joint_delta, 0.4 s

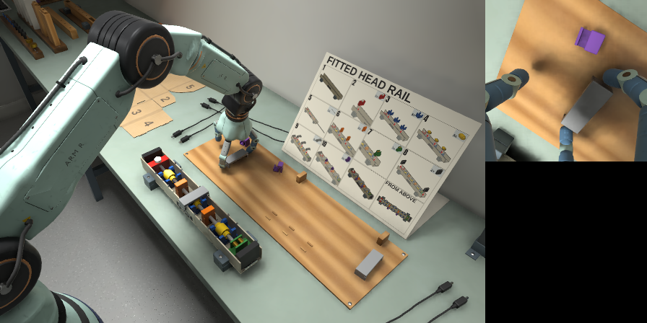R joints -1 46 77 19 46 91, 593 73 24, 6 24 -97, -20 -95 -24, 93, tips 0 -55 147, 47 27 147, -47 27 147. Torso joints 252. Base. Camera -44 -484 752, 57 46 -67, 61 -79 -2

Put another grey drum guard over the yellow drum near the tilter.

R500501500500499500490t500505500i496498500m504498500
